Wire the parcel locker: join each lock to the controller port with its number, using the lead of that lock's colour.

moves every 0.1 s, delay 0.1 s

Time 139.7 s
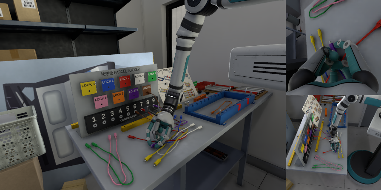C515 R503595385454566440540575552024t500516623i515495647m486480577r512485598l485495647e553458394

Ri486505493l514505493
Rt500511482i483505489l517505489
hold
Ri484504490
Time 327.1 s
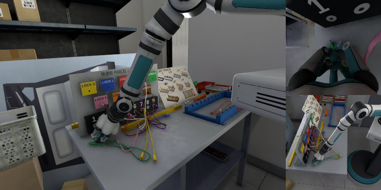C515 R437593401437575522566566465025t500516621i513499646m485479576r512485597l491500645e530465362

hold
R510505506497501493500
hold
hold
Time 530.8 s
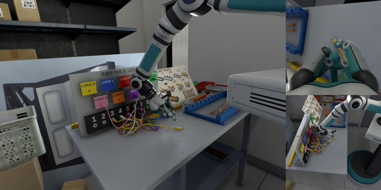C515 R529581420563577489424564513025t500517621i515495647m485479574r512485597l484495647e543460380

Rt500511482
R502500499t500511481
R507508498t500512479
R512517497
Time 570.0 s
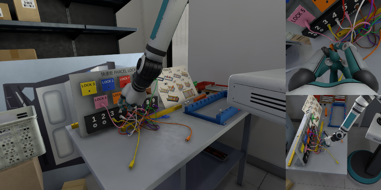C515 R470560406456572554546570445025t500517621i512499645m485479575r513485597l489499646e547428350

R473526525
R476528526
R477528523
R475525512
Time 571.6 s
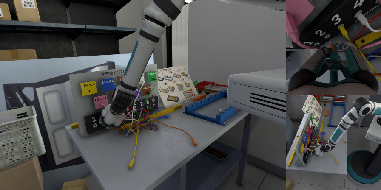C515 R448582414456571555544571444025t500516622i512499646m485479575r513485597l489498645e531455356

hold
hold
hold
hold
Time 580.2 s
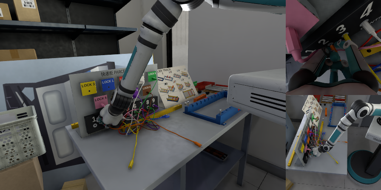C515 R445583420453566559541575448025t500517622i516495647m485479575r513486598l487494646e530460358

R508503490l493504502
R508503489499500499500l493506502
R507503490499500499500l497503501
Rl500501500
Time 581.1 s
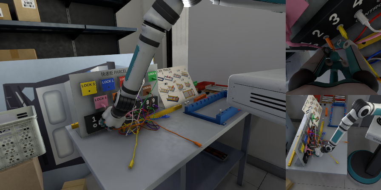C515 R448585415454568558542574447025t500517622i516495647m485479575r513486598l486493646e530457357

hold
R502500497
R503501496500500499500
R502501497
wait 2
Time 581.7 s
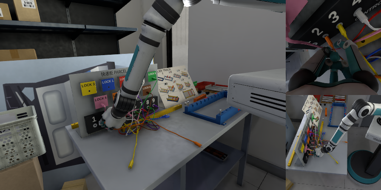C515 R449585414455568558542573447025t500517623i516495647m485479575r513486597l486493646e530457356

hold
Ri492502499l507505499
hold
Ri491503499l507505500
Ri494502499l503504500
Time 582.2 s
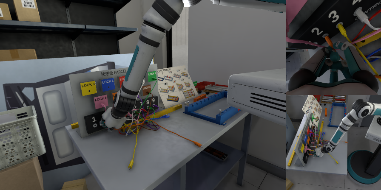C515 R449585414455568558542573447025t500517623i511497647m485479575r513486598l492495646e530457356

Ri490503497l504507499
Ri487503494l506509497
Ri484503491l507511495
Ri484501490l509511493
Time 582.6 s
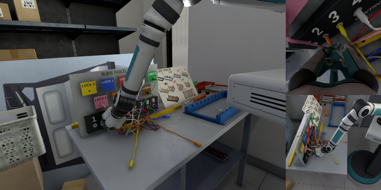C515 R449585414455568558542573447025t500517622i509499648m485479575r513486598l492497647e530457356

Ri485499491l509510492
Ri486496491l508509492
hold
hold
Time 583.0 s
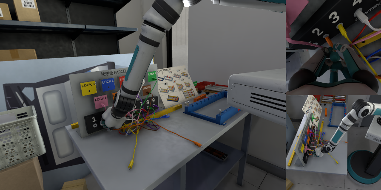C515 R449585415455568558542573447025t500517622i508499647m485479575r513486598l492498646e530457356

R500499500
R498497502
R497495504
R496495505
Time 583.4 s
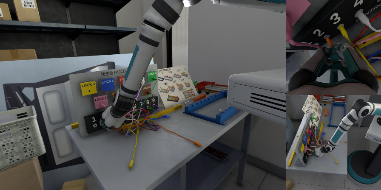C515 R448584415455568558542573446025t500517623i506499645m485479575r513486598l491502646e530457357

R495495505i500498501l504494500
R494495506i499494502l507488500
R494496508i499489503l508488500
R494495510i498486502l508488499
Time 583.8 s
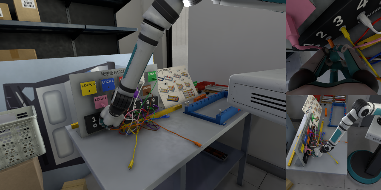C515 R447583416455569557543572446025t500517622i507504645m485479575r513486598l492503646e530457357

R493494512i499486502l508488498
R491494515
R490493516
R490493517
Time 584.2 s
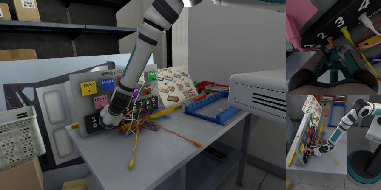C515 R446583416456570556544572446025t500517622i508507645m485479575r513486598l493507645e530458357

R489494518503500503500
R490496515504500504500i502486504l500503498
Ri509484508l499509497
Ri514483511l499512496
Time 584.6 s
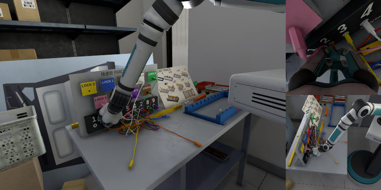C515 R444581419454567558542574447025t500517623i506519638m485479575r513486597l494496646e530459358

Ri514483512l500513496
Ri514483512l501512497
Ri514483512l503507499
hold
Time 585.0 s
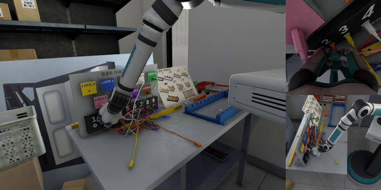C515 R444581419454567558542574448026t500517622i507520638m485479575r513486598l493503644e530459358

R496499509500500500500
R498499507499500499500i502487507l501491501
R500500505l500486502
R501501503500501500500i500487506l499485502
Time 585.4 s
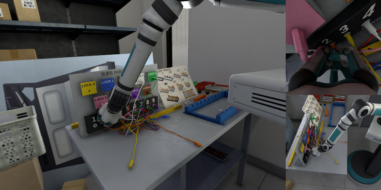C515 R444581419454568557542573447026t500517622i510516641m485479575r513486598l494497646e530458358

R502501501i500486506l500488501
R502501499i501486506l499499500
R502500498i503485507l500507500
R502500498i506484507l500514498
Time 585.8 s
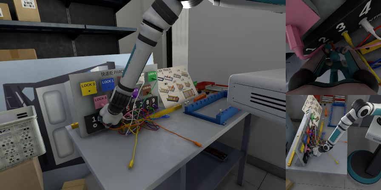C515 R445582418455568558542573446025t500517623i508509644m485479575r513486597l493489647e530458358

R501500499i507483506l503515496
Ri505484503l506516493
Ri497490498l508516492
Ri494501496l508516492
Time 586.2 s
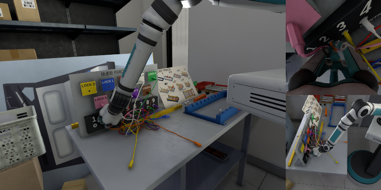C515 R445582418455568558542574447025t500517622i513492650m485479575r513486598l493498645e530458357

Ri494506496l509514493
R504501499i496508497l508510494
Ri497505499l508506496
Ri495507498l508501497
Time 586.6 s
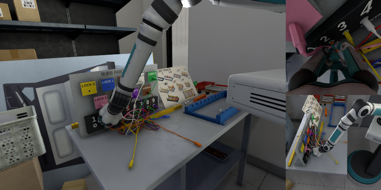C515 R445582418454568558542574447025t500517622i508496646m485479575r513486598l494503645e530458357

R501499499500500500500i493508497l507497497
Ri491510495l507494496
Ri489510492l504491497
Ri493506495l502494498
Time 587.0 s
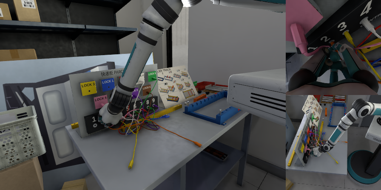C515 R445581418454567558541574447025t500517623i508498647m485479575r513486598l496499645e530457357

Ri497502497l500499500
Ri497500497l500503500
R502502499i498499497l500503500
R503504500499499499500i497500496
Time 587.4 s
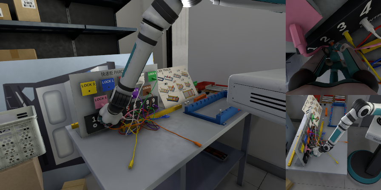C515 R445582418455568558542574447025t500517622i507497646m485479575r513486598l493496646e530458357

R503503500i496502496
Ri495505496l502504498
R502502499i493507497l503507498
Ri494508498l503510497
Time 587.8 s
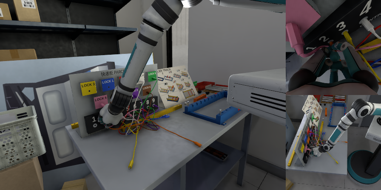C515 R445582418454568557542573447025t500517622i507496645m485479575r513486598l493496646e530458358

Rt500506490i501504499l495505500
Rt500510484i509500501l491501501
Ri508498501l491499501
Rt500511481i508497500l492497500
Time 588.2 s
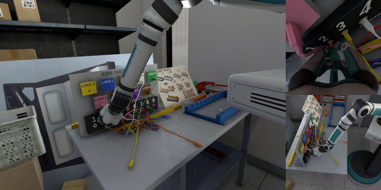C515 R445582418455568557543573447025t500517623i510497645m485479575r513486598l489497646e530458358

Ri507495500l493495500
Rt500512479i504497498
Ri501499501l498500502
Rt500511483i499501501l500502501
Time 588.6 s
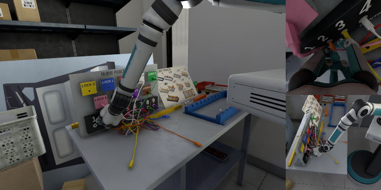C515 R445583418455569557543573446025t500517621i517493645m485479575r513485597l484492645e530458358

Rl501503501
hold
Rt500511482
Rt500511481i499501501
Rt500511480
hold
R503500497t500511483
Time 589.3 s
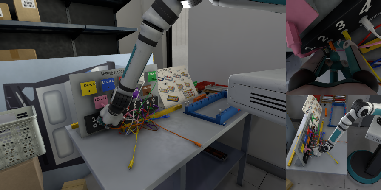C515 R445583418455568557543573446025t500517621i516495647m485479575r513485597l486494646e530458358

R507502493
R507503492
Rt500511482
Rt500511481
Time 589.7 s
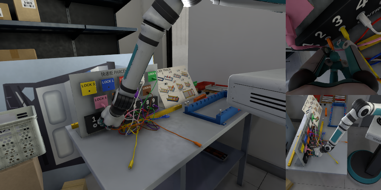C515 R447584416455568557543573447025t500516623i515495647m485479575r513485597l486494646e530457357

Rt500512480
hold
R501499499t500511483
R502500498
R503502496
R503502496
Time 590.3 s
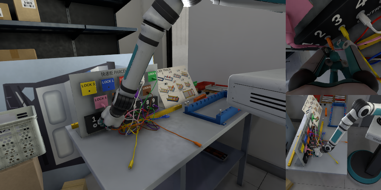C515 R447584415455568557543573446025t500517622i515495647m485479575r513485597l486493646e530457357

R502501497t500511481
Rt500512479
hold
Rt500511483i496501500l503503501
Ri491503499l507505499
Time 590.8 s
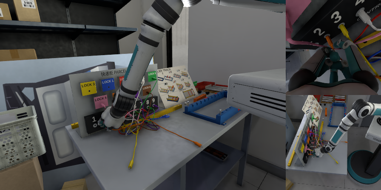C515 R448585414455568557543573446025t500517621i515495647m485479575r513485597l487493646e530457356

Ri491503498l507505499
Rt500511482
Rt500511481i492503496l505506499
Rt500511480i488503494l506508498
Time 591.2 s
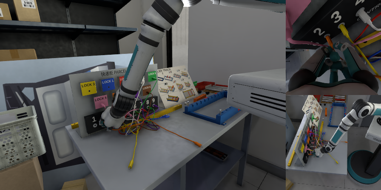C515 R448585414455568557543573446025t500516623i510497647m485479575r513485597l492495646e530457356

Ri485504492l506510498
Rt500511483i484503491l507510496
R502501500500500500500i482501489l509510494
R502501499i481500489l508508493
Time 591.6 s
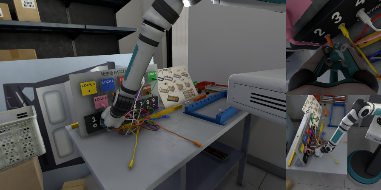C515 R447584415454568557542573447025t500517621i509499647m485479575r513485597l492499648e530457356

hold
R502500499500500500500
hold
hold
R500499501
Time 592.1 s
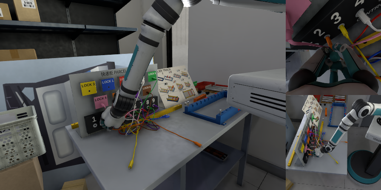C515 R448584415454568558542573447025t500517621i506498646m485479575r513485597l491501647e530457357

R499497503
R498495505
R497494507
R496494507
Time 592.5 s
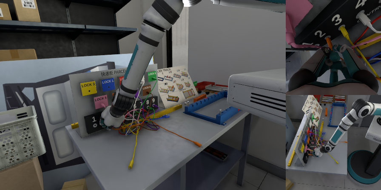C515 R447584416455568557542573446025t500517622i504500645m485479575r513485597l491505646e530457357

R494495508t500511480i503496502l504491499
R493495509i507491504l506488499
R493495510t500511483i509485505l506488498
R493493512i510482506l506488498
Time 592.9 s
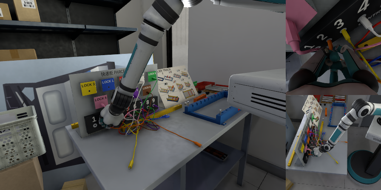C515 R446583417455569557543572446026t500517620i504504643m485479575r513485597l491507645e530458358

R492492513i511482507l506488498
R490491515502501502500i509482507l505488500
R491492515t500511482i501485503l504487502
R494491515t500511481i488513494l500486505
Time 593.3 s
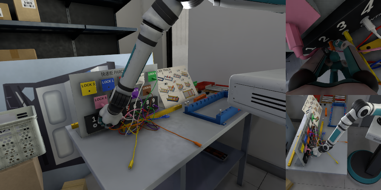C515 R444583418455569557543572446026t500517621i515488650m485479575r513486597l495509641e530459358

Ri487519492l497485507
Rt500510484i487517491l493484508
Rl488483509
R495495511l486482510
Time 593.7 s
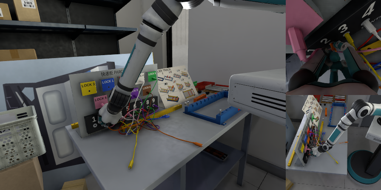C515 R444582419455568557542573446026t500517620i512498649m485479575r513486597l494515642e530459358

R495495510501500501500l486482510
R498497507t500513480l492483506
R501499502498500499500
R503500499t500515476l519498492
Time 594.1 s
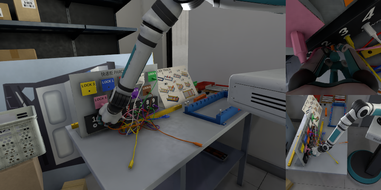C515 R443581421453566559541575448025t500517621i510504646m485479575r513485597l480500651e530459359

R505501496l521498491
R507501493l519499491
R508502491
R508503490l512504493
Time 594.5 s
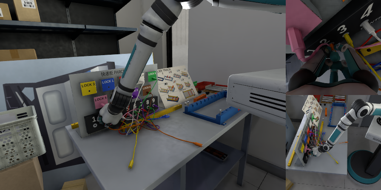C515 R445582419454567558542574447026t500517622i509502646m485479575r513486597l488493649e530458358

R508505489l509508495
R507506490i492503495l505510496
Ri495502497l501512498
Rl500513498
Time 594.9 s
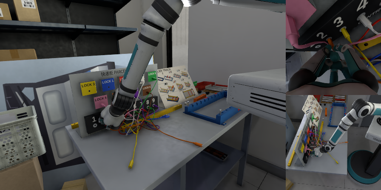C515 R447583416454567558541574447026t500518621i508503645m485479575r513486597l492489647e530457357

hold
hold
Rt500510482i508497501l498491501
Rt500510481i508497501l497484501
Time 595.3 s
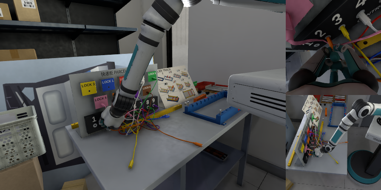C515 R447584415454568558542573447026t500517623i507503645m485479575r513486597l489499647e530458357

Rt500510484i508497501l495483501
Ri506498501l498489500
Rt500511483i503498500l500499500
Rt500511482i501497501l500509500
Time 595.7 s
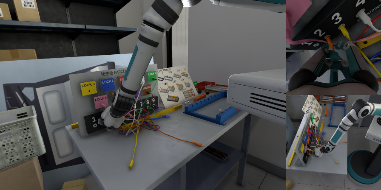C515 R447584415455568557542573447025t500517622i515500646m485479575r513486597l486482648e530458357

Rt500511481i500497501l499512499
Rt500511480i499497501l499510499
Rt500511480l499505499
Rt500511483
